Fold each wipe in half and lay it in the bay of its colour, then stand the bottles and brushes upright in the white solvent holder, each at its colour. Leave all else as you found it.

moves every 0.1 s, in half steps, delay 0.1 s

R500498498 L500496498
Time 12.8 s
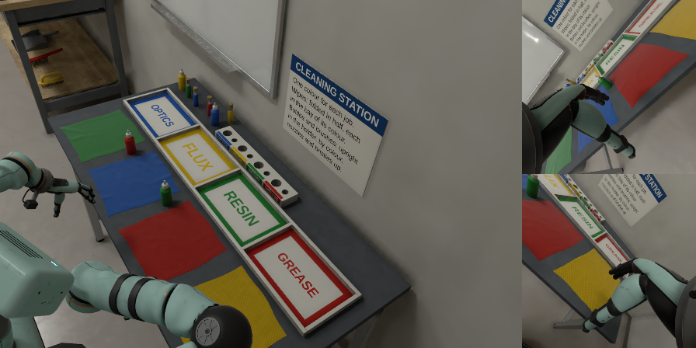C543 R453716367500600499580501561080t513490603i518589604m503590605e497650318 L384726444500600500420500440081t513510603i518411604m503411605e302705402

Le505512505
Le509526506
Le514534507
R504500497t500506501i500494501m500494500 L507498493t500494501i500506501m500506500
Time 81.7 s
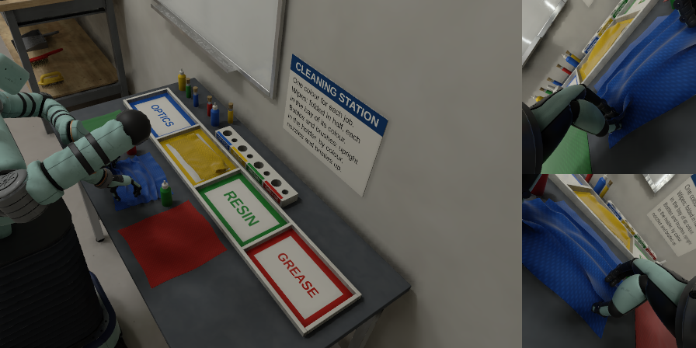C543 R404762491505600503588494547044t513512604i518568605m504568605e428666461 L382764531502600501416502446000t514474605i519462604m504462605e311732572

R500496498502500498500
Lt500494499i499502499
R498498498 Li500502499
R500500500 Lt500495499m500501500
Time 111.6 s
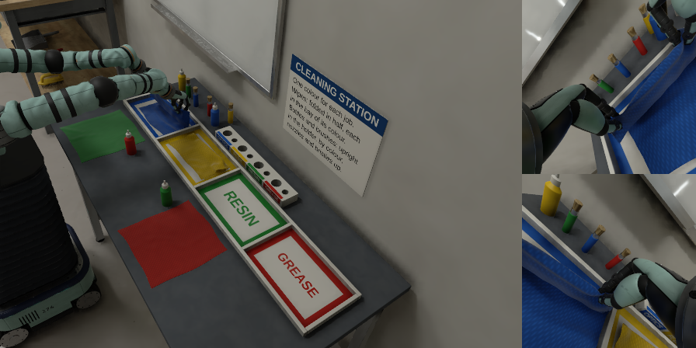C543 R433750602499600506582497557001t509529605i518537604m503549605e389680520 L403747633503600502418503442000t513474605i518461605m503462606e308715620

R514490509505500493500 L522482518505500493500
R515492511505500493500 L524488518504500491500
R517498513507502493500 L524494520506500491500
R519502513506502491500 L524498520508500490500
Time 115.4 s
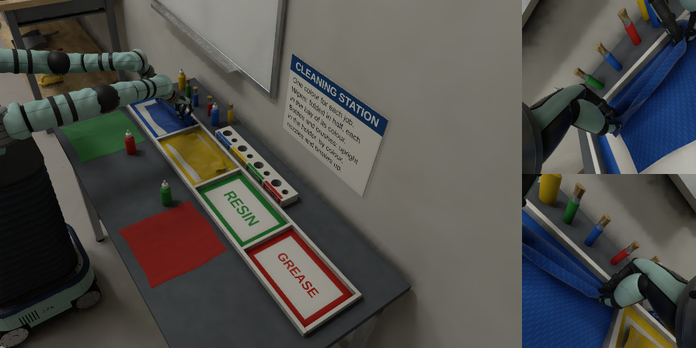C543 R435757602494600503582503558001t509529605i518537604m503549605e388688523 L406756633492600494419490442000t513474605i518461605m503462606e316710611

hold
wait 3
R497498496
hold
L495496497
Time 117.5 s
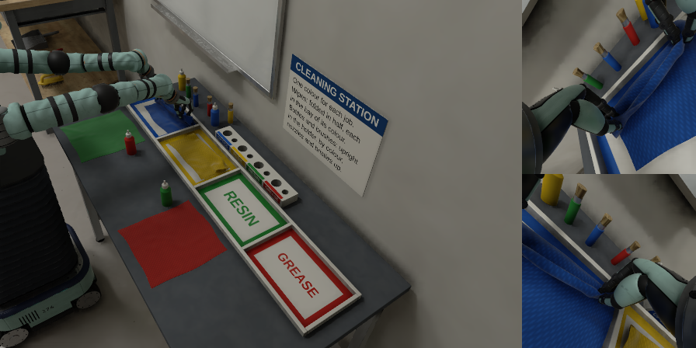C543 R434757602494600503581503558001t509529605i518537604m503549605e388688523 L406756632492600494419490443000t513474605i518461605m503462606e316711612

Re512504498 Le505522513
R495494497e516508497 L495494497e504528518
Re518508496 L495492497e506532519
Re518508496 L496492499e508536521
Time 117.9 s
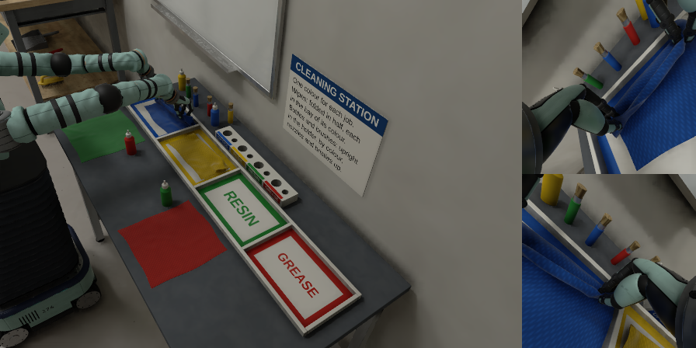C543 R434757602494600503581503558001t509529605i518537604m503549605e391687522 L406756632492599494419490442000t513474605i518461605m503462606e315716617

Re518512496 Le511538522
Re519514494 Le513538522
R497492496e517516495 Le514538520
Re515518495 Le516536519
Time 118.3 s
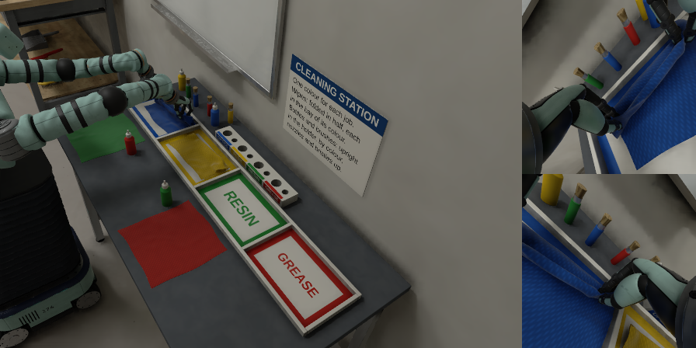C543 R434757602494600503581503558001t509529605i518537604m503549605e395688519 L405756632492600494419490442000t513474605i518461605m503462606e317725622

Re516522497 Le518536517
Re516524497 Le520536516
Re514526499 Le522536516
R498496498e514528499 Le522538516
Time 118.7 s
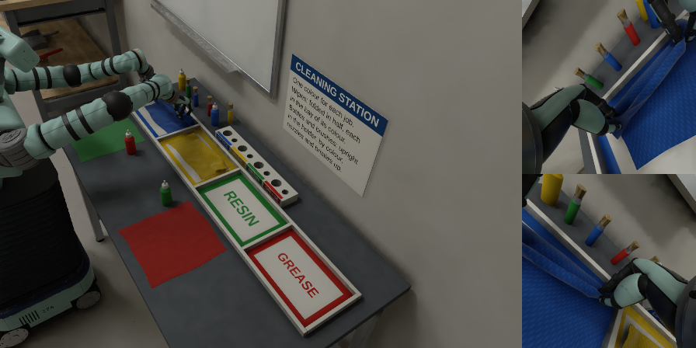C543 R434756602494600503581503558001t509529605i518537604m503549605e399690517 L405755632492600494419490442000t513474605i518461605m503462606e319734627

R498496498e514530499 L496496499e521536514
R498496498e513528502 Le520530510
Re509524504 L497496496e518522509
R496498499e507522505 L498498498e516518507
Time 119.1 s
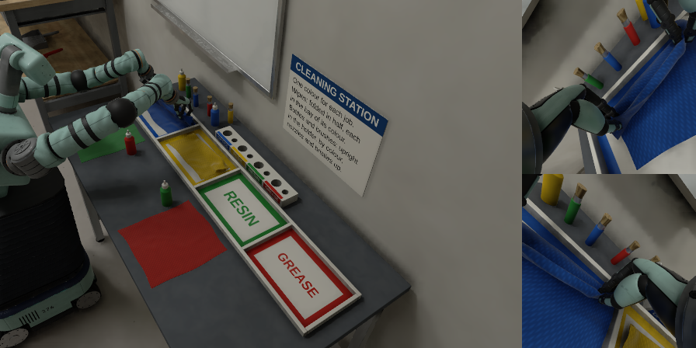C543 R434757602494600503581503558001t509529605i518537604m503549605e402695515 L405755632492600494419490442000t513474605i518461605m503462606e323742631

R498500498e507522507 Le513516504
Re505518507 L498500498
R498500498
hold
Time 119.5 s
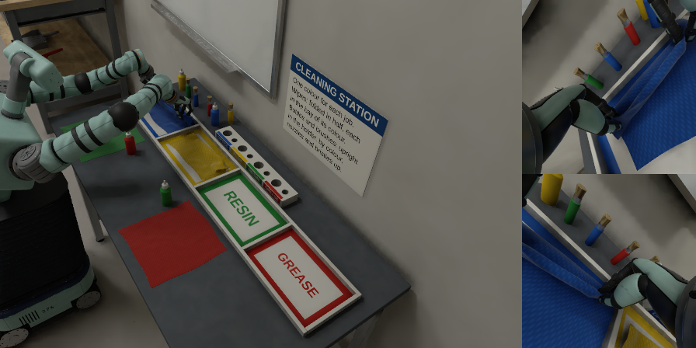C543 R434757602494600503581503558001t509529605i518537604m503549605e403697514 L406755632492600494419490442000t513474605i518461605m503462606e326745633

hold
hold
hold
hold
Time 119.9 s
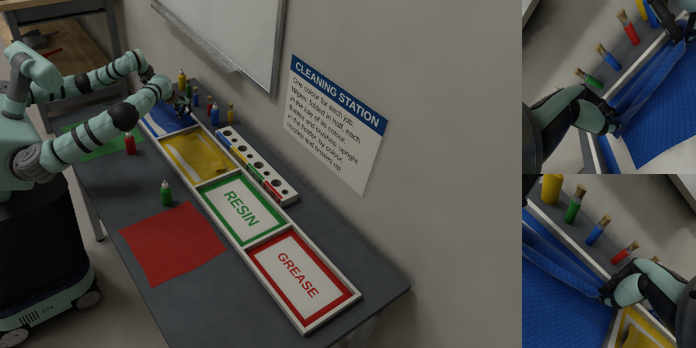C543 R434757602494600503581503558001t509529605i518537604m503549605e403697514 L405755632492600494419490442000t513474605i518461605m503462606e326745633

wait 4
R498498498
hold
hold
R500494500496500503500 L498494500496500503500
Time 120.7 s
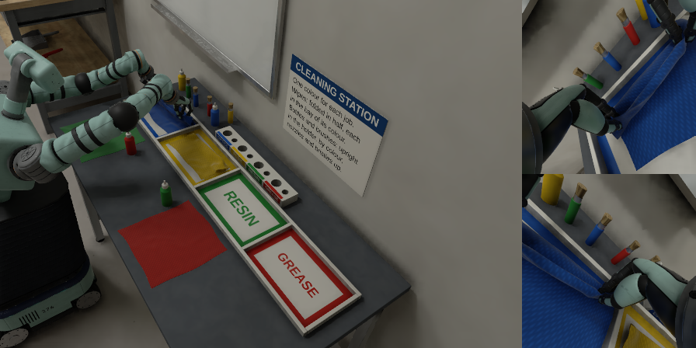C543 R434757602494600503581503558001t509529605i518537604m503549605e403698514 L406756632492599494419490442000t513474605i518461605m503462606e326745633

R502488502493500507500 L503490504495500505500
R505484503492500510500 L505486507494500509500
R505482503490500512500 L505482507492500512500
R504482501491500514500 L505484505492500512500
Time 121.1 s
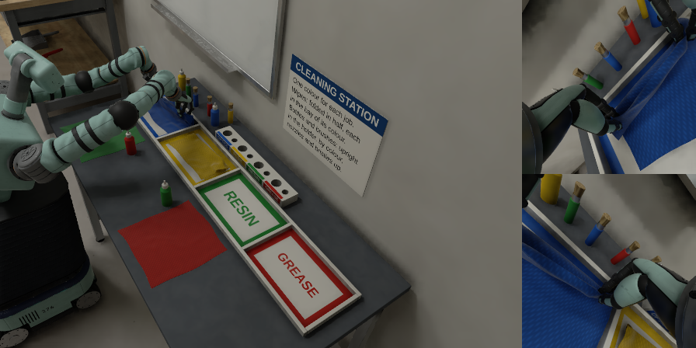C543 R435755603488599497581511558001t509529605i518537604m503549605e403698517 L407754634486598490420483443000t513474605i518461605m503462606e328742631

R502484500491500514500 L503486504490500512500
R498488498490500512500 L498488500491500514500
R495488497492500512500 L495492497491500514500
R493490493492498512500 L495492497491500514500
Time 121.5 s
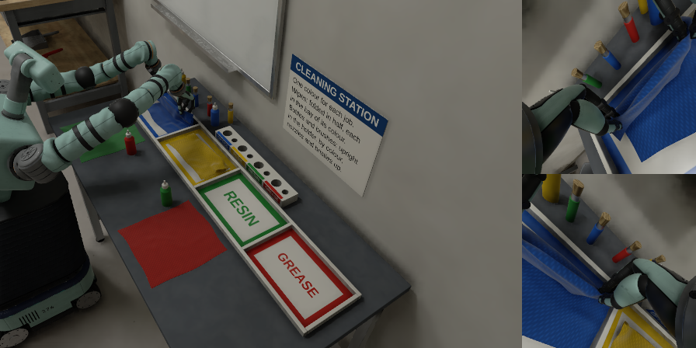C543 R435752603478597490579524556001t509529605i518537604m503549605e401699522 L408751634476595483422470445000t513474605i518461605m503462606e332734627

R488492492492498512500 L493492495491500514500
R488494490494500509500 L491494494492500512500
R488494490495500507500 L489496494492500510500
R490496492495500505500 L489498494495500507500
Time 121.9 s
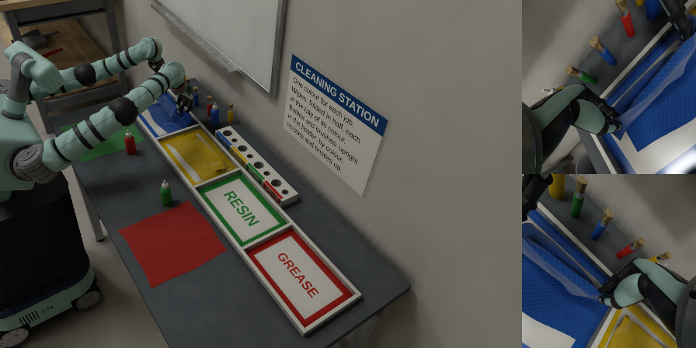C543 R433751601470594485576533556001t509529605i518537604m503549605e400700525 L407751634466591476426458448000t513474605i518461605m503462606e335727621

R493496493496500503500 L489498494497500505500
hold
hold
R496498499
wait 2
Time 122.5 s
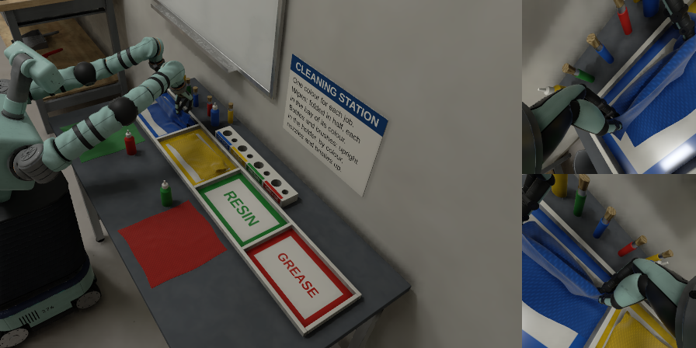C543 R432750600468593483575536555001t509529605i518537604m503549605e400700525 L406751633463589473427454449000t513474605i518461605m503462606e336725619

hold
L491498496
R498498498
hold
hold
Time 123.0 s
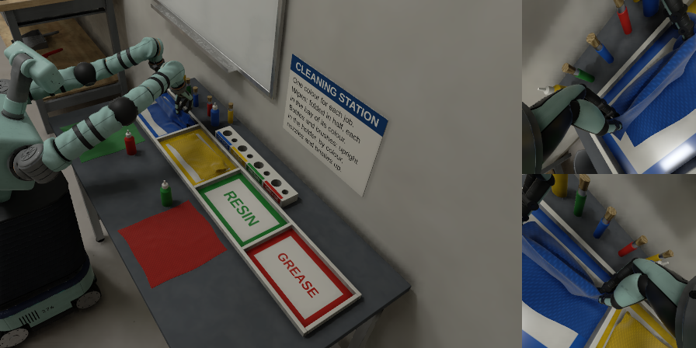C543 R433751600468593483575536555001t509529605i518537604m503549605e400700525 L406751633463589473427455449000t513474605i518461605m503462606e336725619

hold
R493498495 L489498494
R490498492500500502500 L486498493
R487496488498500502500 L484500491500500502500
R483496487 L481500487
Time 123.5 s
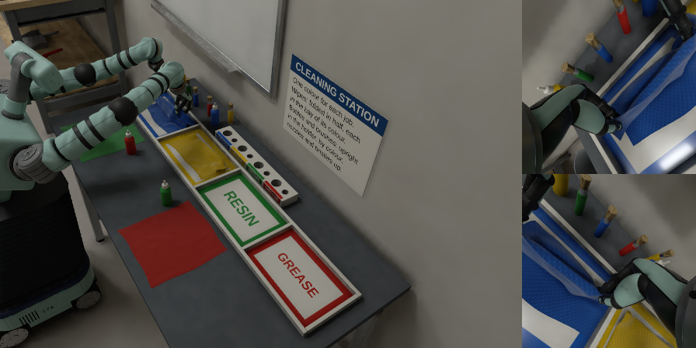C543 R432751600467593483575536555001t509529605i518537604m503549605e400700524 L405751632463589474427455449000t513474605i518461605m503462606e336727620

R481498485 L479502488
R478500484 L479506486
R478502484498500502500 L479510486
R480504484 L479512486
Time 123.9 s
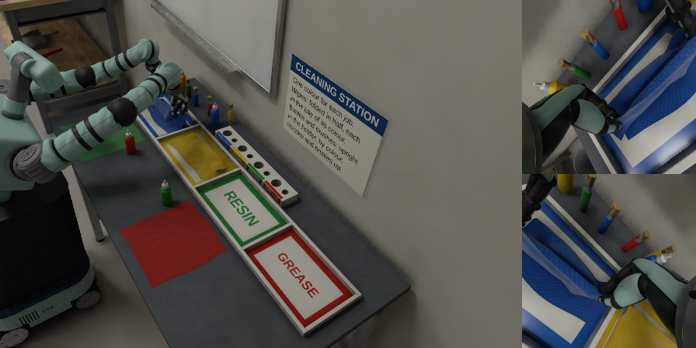C543 R428751597467593483575537555001t509529605i518537604m503549605e401697520 L402752630463589474427454449000t513474605i518461605m503462606e334732624

R483510487 L483516487e489518516
R486516491 L488518490e490514512
R493520495 L491516496500500498500e493516507
R498520498502500498500 L496514499501500496500
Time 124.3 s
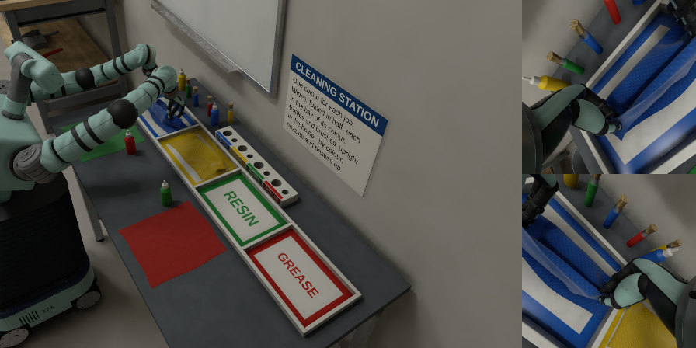C543 R425754594466592482575538555001t509529605i518537604m503549605e402697517 L400756628462589474427454449000t513474605i518461605m503462606e331737628

R502516502 L500512502503500495500
R505512505503500495500 L500506502503500493500
R507510507505500495500 L500504502505500493500
R507508505503500495500 L503504504507500493500
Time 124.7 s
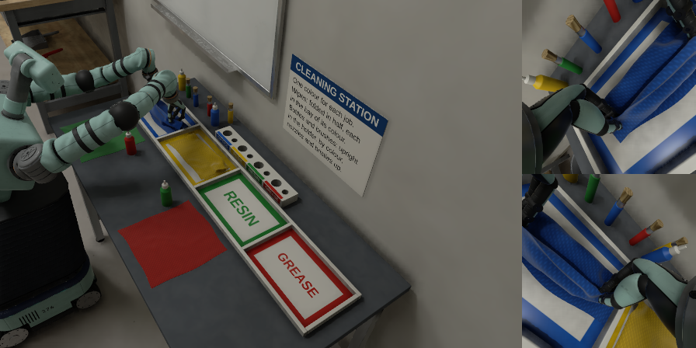C543 R426758595468593483575535555001t509529605i518537604m503549605e403699517 L400760628466591476426458448000t513474605i518461605m503462606e330740629

R507506505503500495500 L502502502506500491500
R505506505505500493500 L500502502504500491500
R505504505505500493500 L503502504505500493500
R505504503505502495500 L503502504505500493500
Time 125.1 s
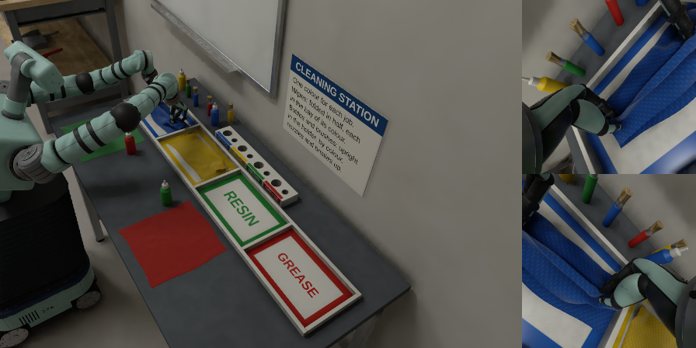C543 R428761597472595486577531556001t509529605i518537604m503549605e404700517 L402761629472594480423465446000t513474605i518461605m503462606e329743630

R505502503505500495500 L502500502505500493500
R505500503503500493500 L500500502503500495500
R503500504503500495500 L500498502503500495500
R500500502504500497500 L500496502503500495500
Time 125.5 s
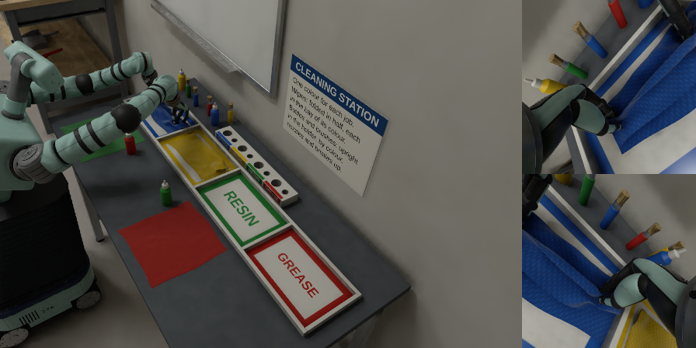C543 R430762598476597489578526557001t509529605i518537604m503549605e404701517 L403762630476596483422470445000t513474605i518461605m503462606e328745631

R502498500502500498500
R502496500502500498500 L498498498502500498500
hold
hold
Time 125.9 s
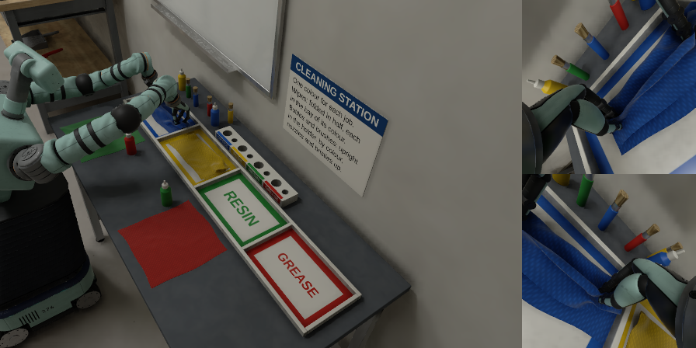C543 R431762599478597491579523557001t509529605i518537604m503549605e404701516 L404762631478596485421473445000t513474605i518461605m503462606e328745631

L498496498
hold
L496494499
R496490499500500498500 L496486499
R496480499 L496476499
R496470499502500498500 L496466499502500498500
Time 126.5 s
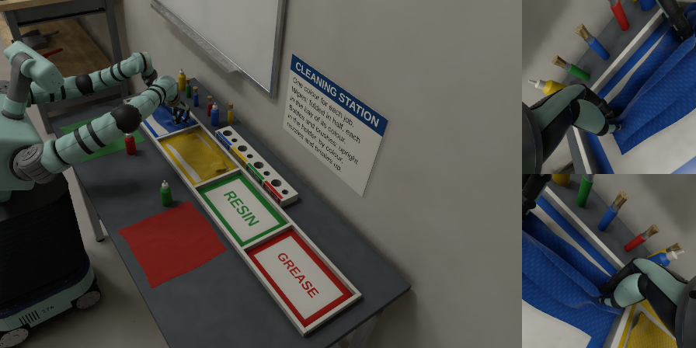C543 R430762599478597491579523557001t509529605i518537604m503549605e404701516 L404761631479596485421474445000t513474605i518461605m503462606e328745631

R496462499504500497500 L494458499503500495500
R493456497503502495500 L494450499503500495500
R491454498503502495500 L492446502503498495500
R489452498503500495500 L490446500503498495500
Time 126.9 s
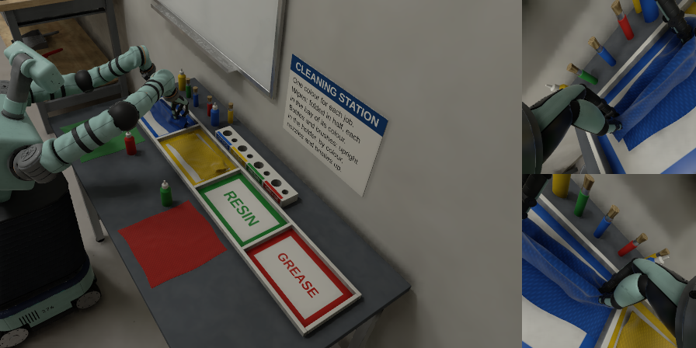C543 R430754599481598493580520557001t509529605i518537604m503549605e403697515 L404753631481597486420477444000t513474605i518461605m503462606e328740631

R487452498503500495500 L489446498503500495500
R483450497503500495500 L485446497505502495500
R478452494503500493500 L481448496505500493500
R476454493505500493500 L478448494505500493500
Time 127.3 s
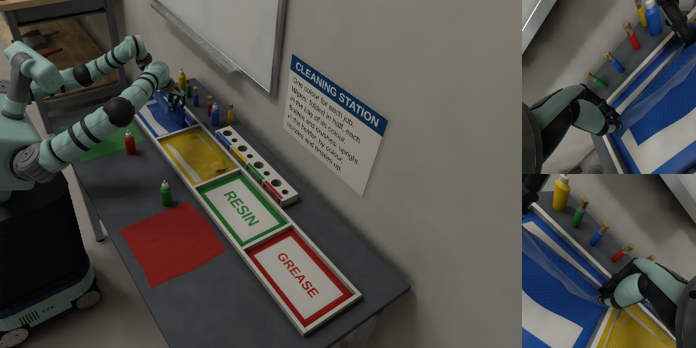C543 R428744599484599495580516557001t509529605i518537604m503549605e401692513 L402742631485598489420481444000t513474605i518461605m503462606e328734632

R474454491505500493500 L474450493505500493500
R471456487505500493500 L471452489505500493500
R469458486503500495500 L469454488505500493500e481476518
R469462486503500495500 L469460488505500493500e478474521
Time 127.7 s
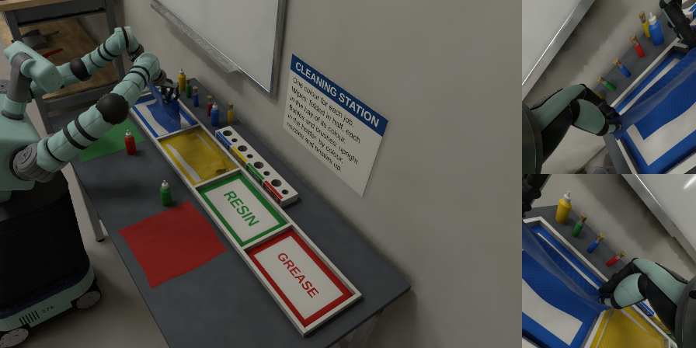C543 R422735597490599499581509558001t509529605i518537604m503549605e398686508 L397731630491599493419488443000t513474605i518461605m503462606e325729635

R469468486 L469466486505500493500e477474519
R471474485502500498500e500496490 L471472485503500495500e477476517
R475480485502500498500e508506490 L473478487502500498500
R481488487e509510494 L480486490
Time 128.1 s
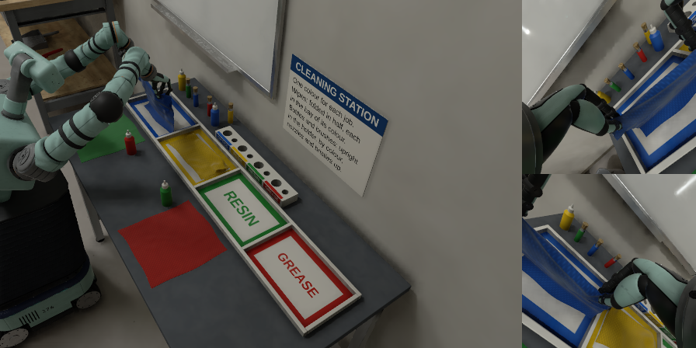C543 R416728594493600501581505558001t509529605i518537604m503549605e396683504 L391724628496600497418495442000t513474605i518461605m503462606e318722640

R486490493500500500500e506508499 L486488493500500498500
R491494496
L496494499500500500500
hold
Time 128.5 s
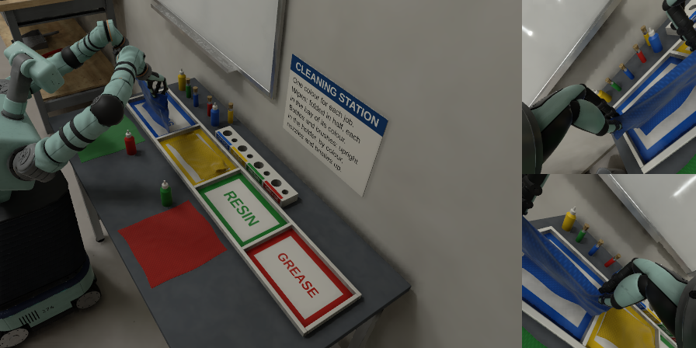C543 R413726592494600501581504558001t509529605i518537604m503549605e397684502 L389723626497600497418496442000t513474605i518461605m503462606e316720642

hold
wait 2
L500496498
R500498500 L502496500
hold
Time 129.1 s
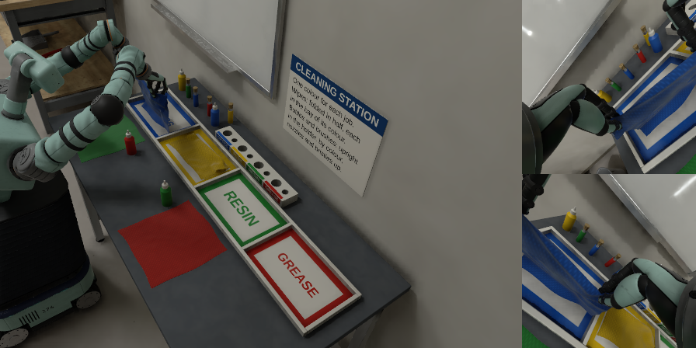C543 R413726592493600501581505558001t509529605i518537604m503549605e397684502 L389722626497600497418496442000t513474605i518461605m503462606e316720642

hold
R498496498 L498496498
hold
hold
hold
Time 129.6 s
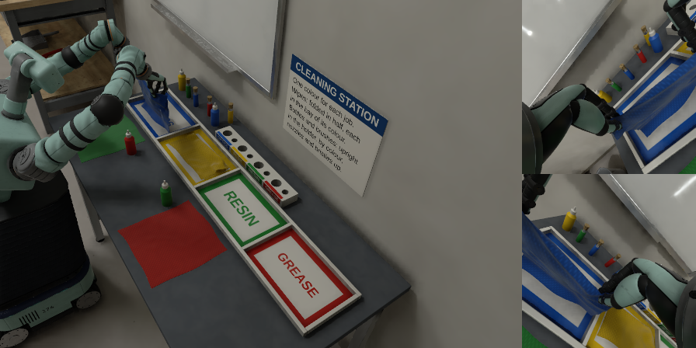C543 R413726592493600501581505558001t509529605i518537604m503549605e397684502 L389722627497600497418496442000t513474605i518461605m503462606e317720641

R495492497502500498500 L495494497502500498500
R491488494e506506499 L491490494
R484484491504500497500e507508496 L486486491502500498500
R481484487504502497500e505506495 L484486489504500497500
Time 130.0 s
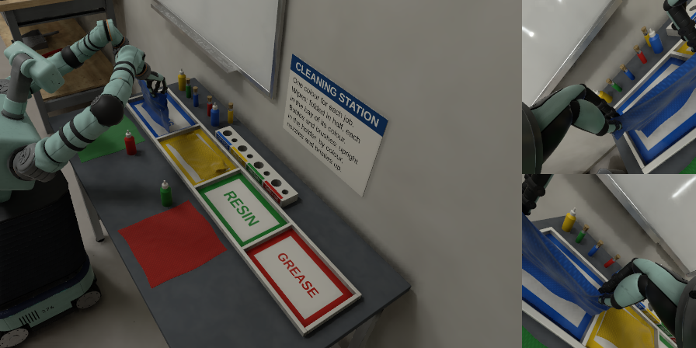C543 R412725592494600502581503558001t509529605i518537604m503549605e398684501 L389722626498600498418497442000t513474605i518461605m503462606e316720642

R476488484502500498500e507510495 L479490488
R475494485500500498500e509512494 L475494485500500498500
R475504487e510512498 L475502487500500498500
R480512492500500500500e508510500 L480512492
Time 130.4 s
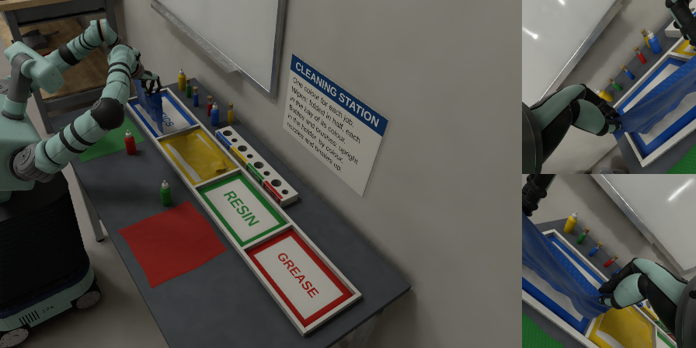C543 R408724589497600504582501558001t509529605i518537604m503549605e399685499 L384720624500600499418499442000t513474605i518461605m503462606e313718643

R498520502e508510509 L496518503
R515524511 L515522513
R522524516 L522522516
R524524518 L522522516
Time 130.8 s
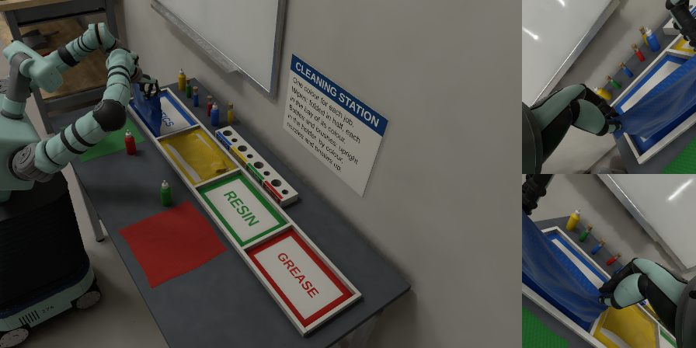C543 R407728590497600504582501558001t509529605i518537604m503549605e400686499 L384724624500600499418500442000t513474605i518461605m503462606e312721645

R522520518 L522520516
R522520516 L522518516
R524518516 L522518516
R526518517 L522518516
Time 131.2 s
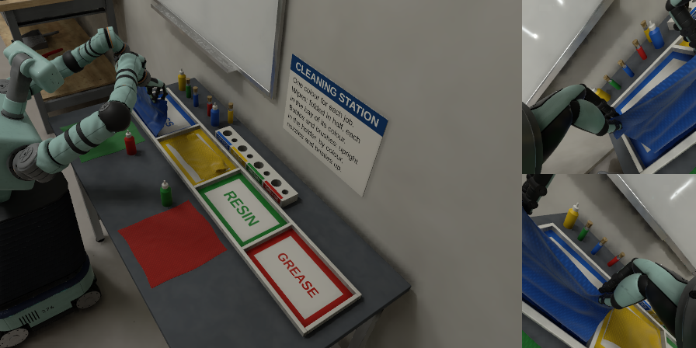C543 R413734594496600503582501558001t509529605i518537604m503549605e402690503 L389730628499600499418499442000t513474605i518461605m503462606e315727643

R524518520 L522520516
R524520518 L522520518e520532486
R524518518 L522520516
R524520518 L522518516
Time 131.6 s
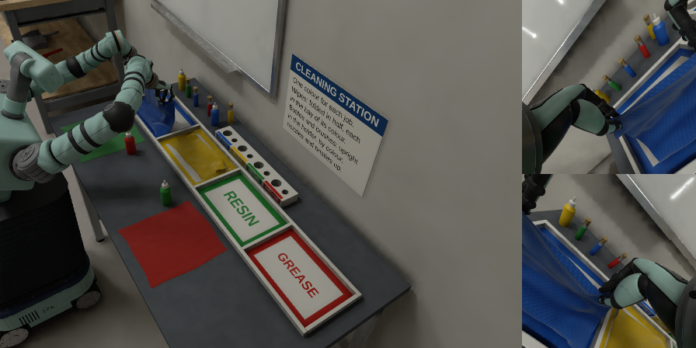C543 R419739598496600503582501558001t509529605i518537604m503549605e403693507 L395735633499600499418499442000t513474605i518461605m503462606e318732641

R524518516 L524518516
R524518516 L524518516
R524520516 L523518514
R523520514 L521518514
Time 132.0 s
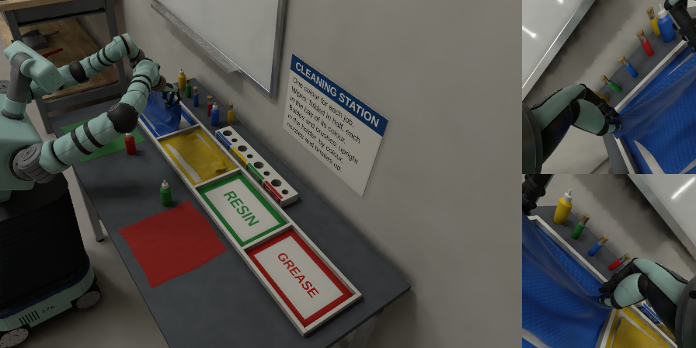C543 R425744602496600503582501558001t509529605i518537604m503549605e404697511 L401740636499600499418499442000t513474605i518461605m503462606e321736639

R518518511 L518518511
R516518509 L514518507
R514516507500500500500 L509518504500500500500
R511516504 L507516503
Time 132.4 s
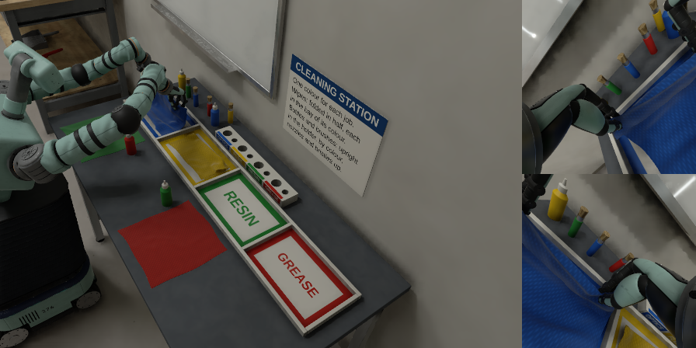C543 R430749605496600503582501558001t509529605i518537604m503549605e405701515 L406745639499600499418499442000t513474605i518461605m503462606e323738637

R509512502498500502500 L506514501498500502500
R507510503 L504512499
R504508501 L502508500498500502500
R502506500500500502500 L500506498
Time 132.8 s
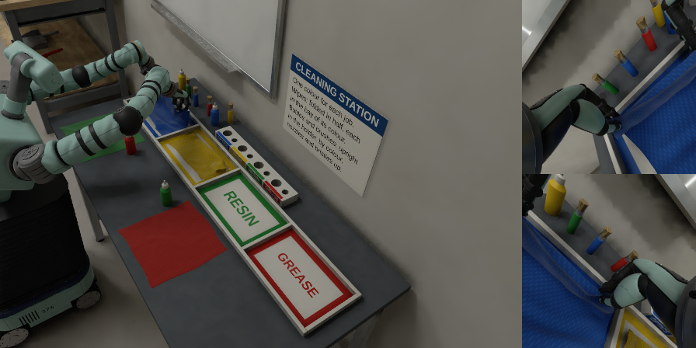C543 R432752606495600502582503558001t509529605i518537604m503549605e405703517 L408749640498600498418497442000t513474605i518461605m503462606e324739636

hold
L498498498
hold
hold
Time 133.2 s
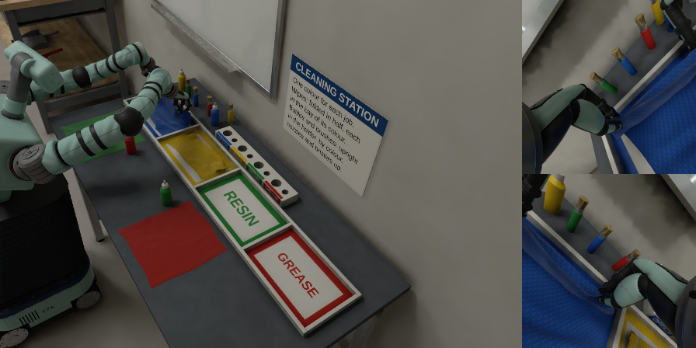C543 R433753607494600502582504558001t509529605i518537604m503549605e406704517 L408750640497600498418496442000t513474605i518461605m503462606e324739636

R497500496 L495500495
R497504495498500500500 L494506489
R496508491 L491510485498500502500
R495510487498500502500 L489512484
R495508485497500505500 L486512482496500503500
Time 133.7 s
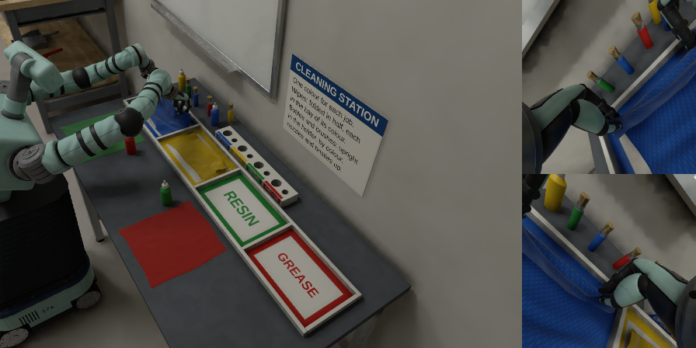C543 R432755606493600501582505558001t509529605i518537604m503549605e406705516 L407752638496600497418495443000t513474605i518461605m503462606e324741636

R493506485 L484512481497500505500
R491504485496500503500 L484510481497500505500
R491504485497500505500 L482508479497500505500
R491504487 L480506482
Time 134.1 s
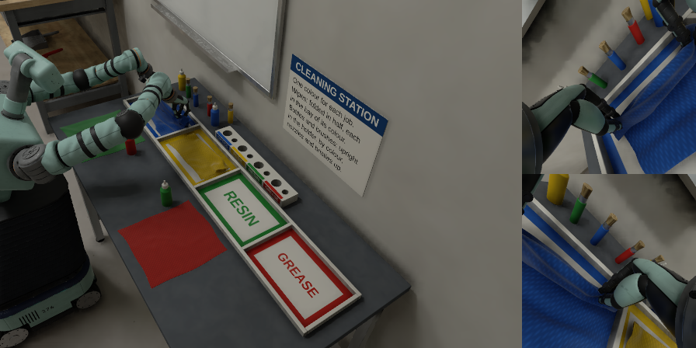C543 R431757603491600499581508557001t509529605i518537604m503549605e407705514 L404755634494600495418492443000t513474605i518461605m503462606e323743637

R491504487498500502500 L482506481498500502500
R489502488 L482504483498500502500
R489502488498498502500 L485504485
R492500491 L487502488
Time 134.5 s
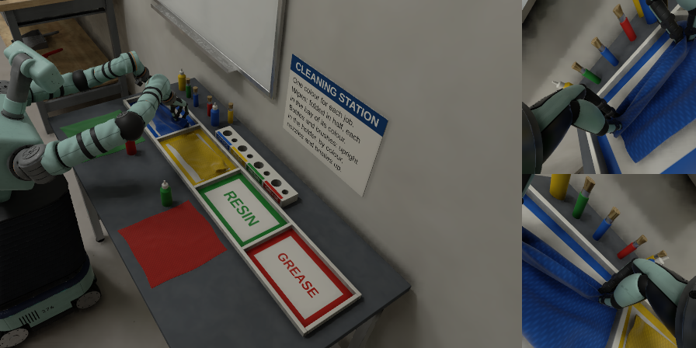C543 R430759600489599498581510557001t509529605i518537604m503549605e407705512 L401757631492599494419490443000t513474605i518461605m503462606e321745638

R495498495 L490500492498500502500
hold
L497496496
hold
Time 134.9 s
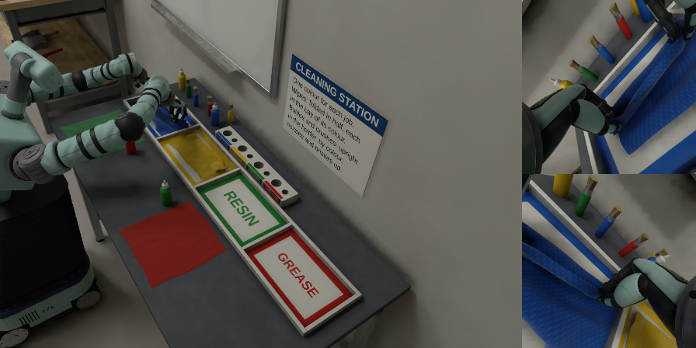C543 R429759599488599498581511558001t509529605i518537604m503549605e408705511 L399758629491599494419489443000t513474605i518461605m503462606e320746638

hold
R493498493
R486498491
R484496489
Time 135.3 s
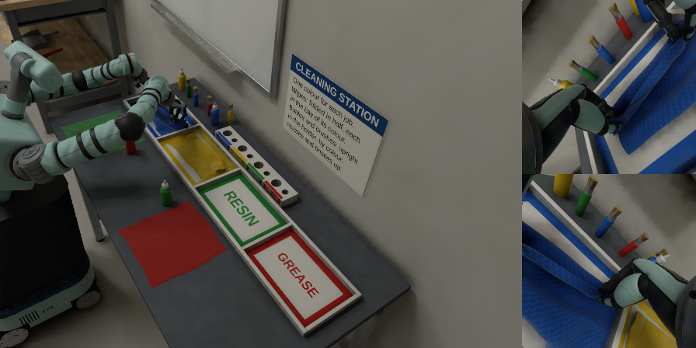C543 R428759598488599498581511558001t509529605i518537604m503549605e408705511 L399758629491599493419489443000t513474605i518461605m503462606e321746638

R484496489
R487496488
R490496490
hold
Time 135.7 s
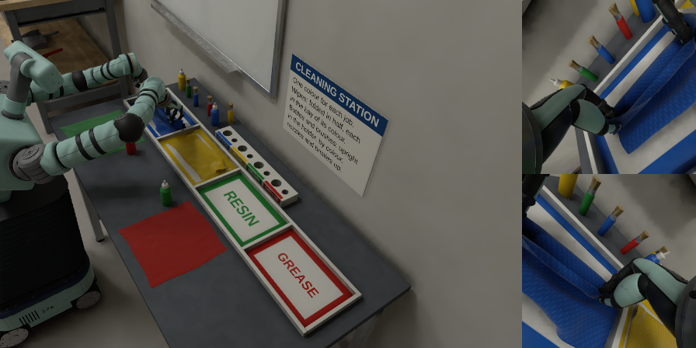C543 R425759596488599498581511558001t509529605i518537604m503549605e408704508 L399758629491599493419489443000t513474605i518461605m503462606e321746638

R496496499
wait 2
Ri500501500 Lm500501499
Rt504498500i500507502m500504501 Lt500500499i500495501m500494500
Rt504490500i501519503m500511501 Lt500507499i500483502m500484501
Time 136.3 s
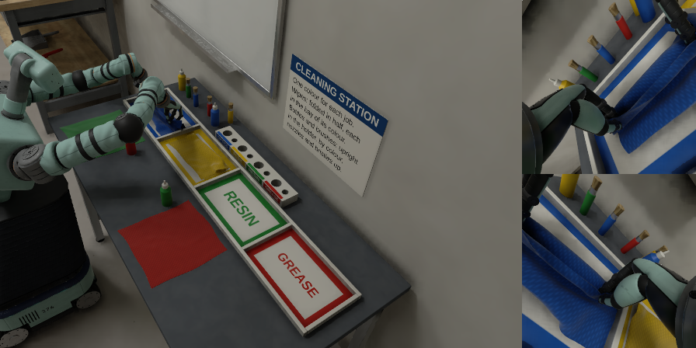C543 R425759596488599498581511558002t509529605i518538604m503549605e408703508 L399758629491599493419489443000t513474605i518461605m503461606e321746638

Rt503485500i501525502m500515501 Lt500512499i500477501m500478500
Ri500520501m500512500 Lt500512500i499480500
Ri499513499 Li499487499m500487499
hold
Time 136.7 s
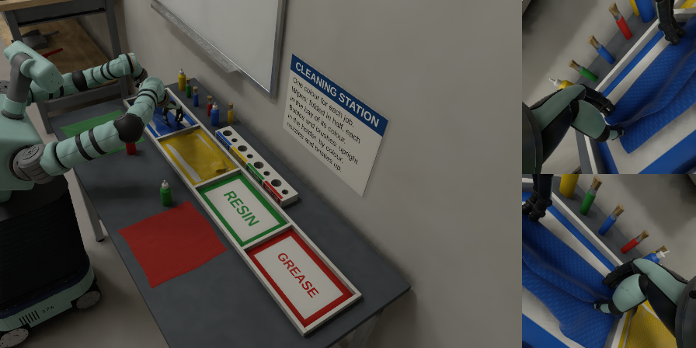C543 R425759596488599498581511558034t512516605i518561607m503564606e408703508 L399758629491599493419489443033t513485605i518439606m503440606e321746638

Rt500498500
hold
hold
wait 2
R498486498 L496488499
